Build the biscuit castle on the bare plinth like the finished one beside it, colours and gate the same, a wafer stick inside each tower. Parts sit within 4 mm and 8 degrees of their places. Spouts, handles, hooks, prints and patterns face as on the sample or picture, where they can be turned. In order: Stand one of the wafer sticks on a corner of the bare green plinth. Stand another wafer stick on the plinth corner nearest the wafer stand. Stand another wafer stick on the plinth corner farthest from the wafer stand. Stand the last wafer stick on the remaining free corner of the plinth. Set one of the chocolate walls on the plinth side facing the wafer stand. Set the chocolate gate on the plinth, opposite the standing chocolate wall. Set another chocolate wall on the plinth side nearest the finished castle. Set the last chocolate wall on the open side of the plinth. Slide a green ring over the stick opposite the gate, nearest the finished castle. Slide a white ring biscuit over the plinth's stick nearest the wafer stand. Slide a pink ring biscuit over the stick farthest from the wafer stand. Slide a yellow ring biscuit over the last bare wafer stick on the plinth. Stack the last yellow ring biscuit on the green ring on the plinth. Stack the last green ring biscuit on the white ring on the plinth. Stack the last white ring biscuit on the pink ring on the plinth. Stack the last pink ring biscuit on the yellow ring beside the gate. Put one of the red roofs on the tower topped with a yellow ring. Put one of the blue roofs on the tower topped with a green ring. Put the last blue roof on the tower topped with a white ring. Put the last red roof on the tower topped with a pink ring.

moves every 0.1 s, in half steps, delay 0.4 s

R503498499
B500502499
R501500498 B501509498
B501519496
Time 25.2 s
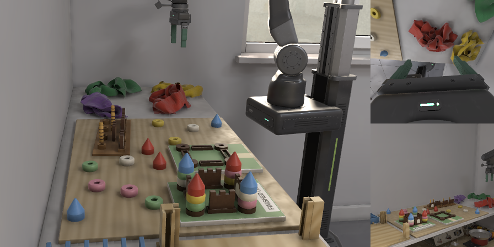C518 R496563711500600500466500594110e575463688

B502528494
B502537492
B503545491
B503552489
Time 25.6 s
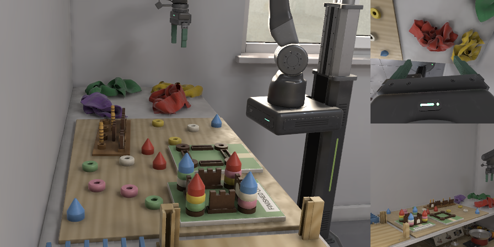C518 R497563710500600500466500594110e576463686

B504557487
B504562486
B505566486
B505569485
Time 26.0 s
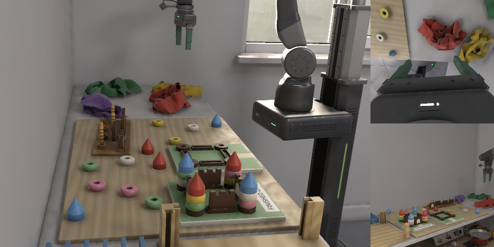C518 R502563696500600500468500595110e580463673

B505571484
B505571484
B505570485
B505568486
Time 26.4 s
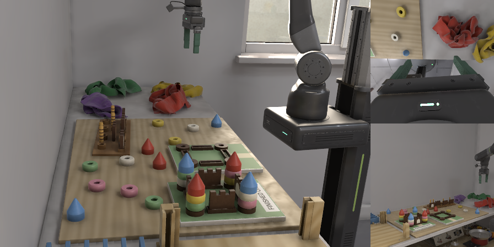C518 R510563675500600500472500596110e586463650

B505565486
B504560487
B504554488
B503547489
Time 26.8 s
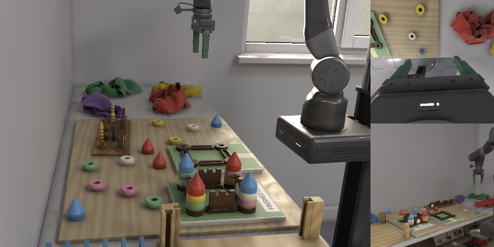C518 R517563651500600500477500597110e592463622

B503540491
B502531493
B501523495
B500513497
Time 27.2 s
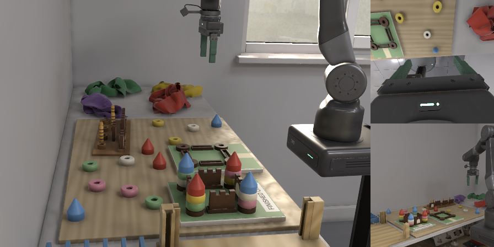C518 R522563633500600500480500598110e597463598

hold
hold
hold
hold
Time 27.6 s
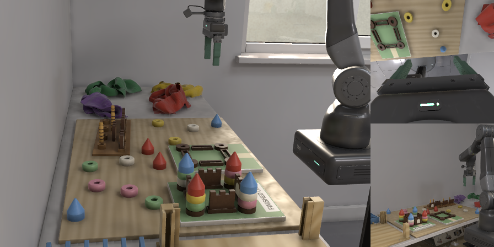C518 R525563621500600500482500598110e599463585

hold
R487504490
R467512481500496500460
R444522468500490500460
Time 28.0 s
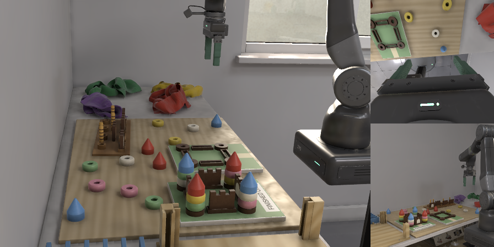C518 R525563621500600500482500598110e599463584

R426528460500484500460
R416532453500478500460
R413534449500474500460
R411534449499474502462
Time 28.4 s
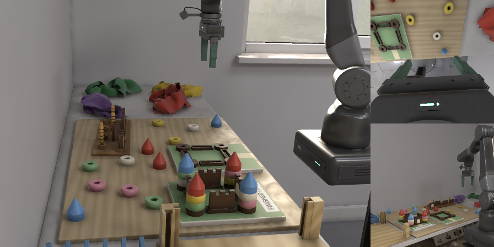C518 R520565618500600500480500598109e596464584

R411534450499474502500
R412534451499474502500
R412534451499472502500
R413534449499472502500
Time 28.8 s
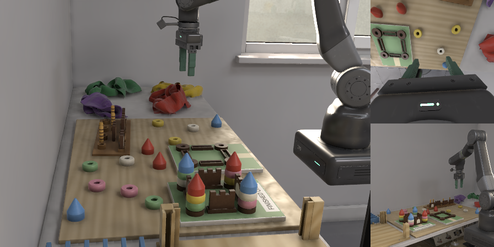C518 R502572608501600500464500593069e581470583

R413534449501474503500
R412534451501474503500
R412532451499474502500
R414534452500474500500
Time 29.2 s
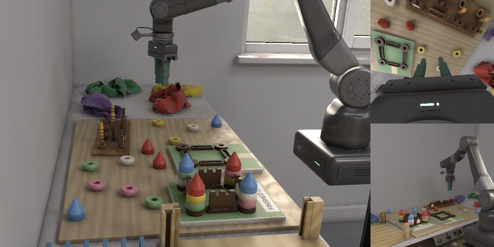C518 R483580598501600500447501585032e565479579

R415536450500474500500
R418538454499474502500
R424538459499478502500
R441538466499484502500
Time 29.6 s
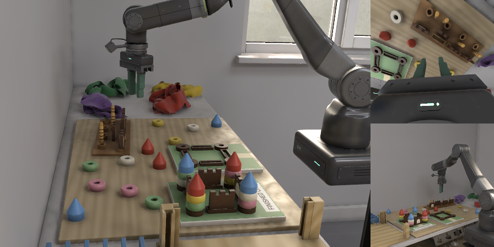C518 R464587588500600500431500573032e550492575

R455536473499490502500
R474530484
R488524492
R498512499
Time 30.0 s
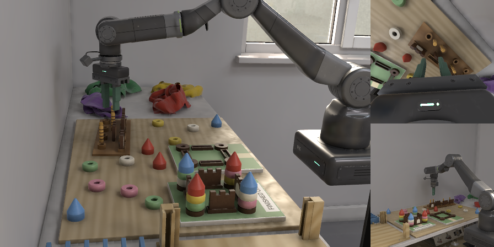C518 R448595579501600500421500561032e536510569

R502504501
R502500501
hold
R503500499
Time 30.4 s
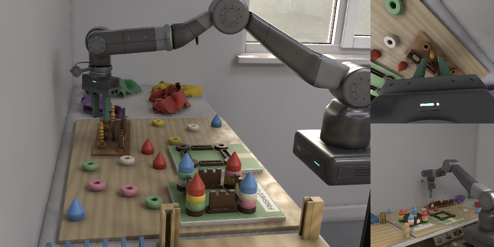C518 R441602575500600500418500557032e531520567

R504512500
R504526500
R504538500
R502540501
R502532501
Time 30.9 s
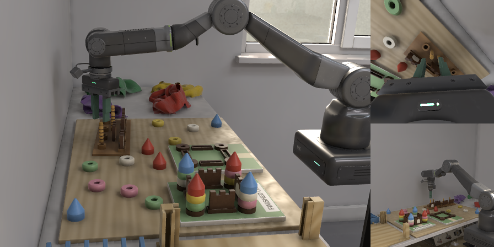C518 R441603575500600500418500557032e531520567

R502520501
R503510499
R503502499
hold
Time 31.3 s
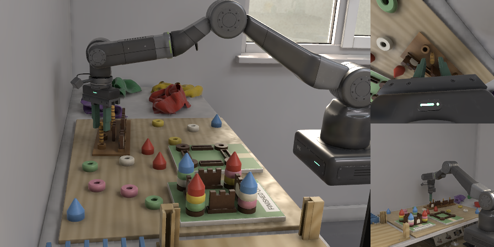C518 R441611575500600500418500557032e530523567

R503496499500500500479
hold
hold
hold
hold
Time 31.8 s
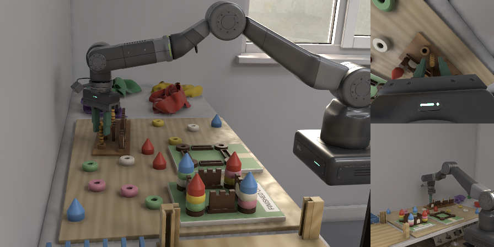C518 R441613575500600500418500557032e529524567

hold
hold
hold
hold
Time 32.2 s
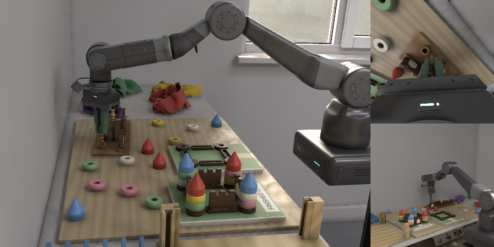C518 R441613575500600500418500557012e529524567

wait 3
R504478502
R506456501
R517432492
R532420484
R557428471
R580450460
R593474450
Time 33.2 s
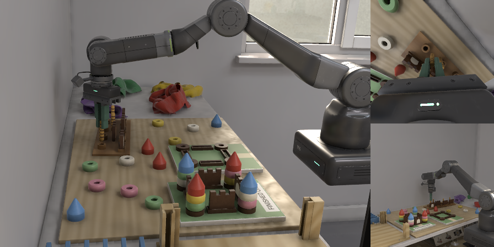C518 R442607575500600500418500557012e530522567

R598492450
R598504450
R598510450
R598512450
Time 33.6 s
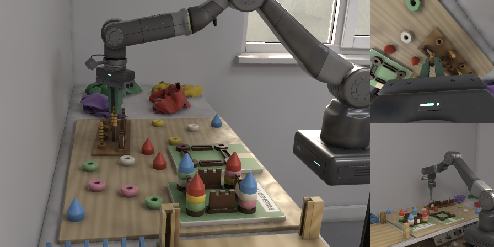C518 R455594568500600500418500557012e540505565

R599512451
R599514453
R597516452
R589518455
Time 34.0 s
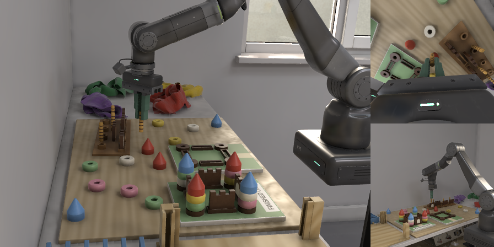C518 R476596558500600500418500557012e554490560

R580518460
R565522468
R550526477500498500500
R528526486
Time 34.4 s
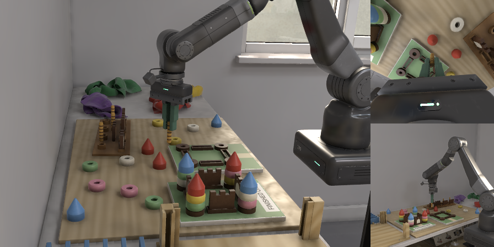C518 R496599547500600500418500557012e565481555

R514522493
R507514499
hold
hold
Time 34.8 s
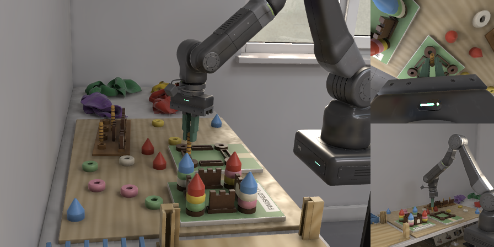C518 R508604541500600500418500557012e571478551

hold
hold
hold
R499498502
hold
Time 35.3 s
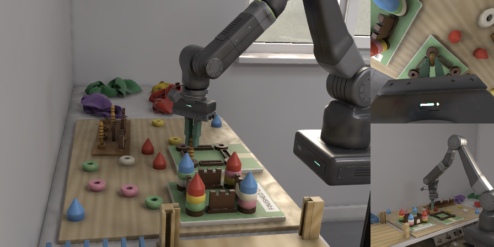C518 R509607540500600500418500557012e571479550

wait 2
R502510501
R502520501
R500524500
R500518500500500500510
R502510501
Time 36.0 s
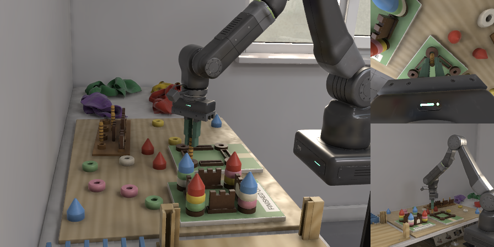C518 R509607540500600500418500557012e570479550

hold
hold
hold
hold
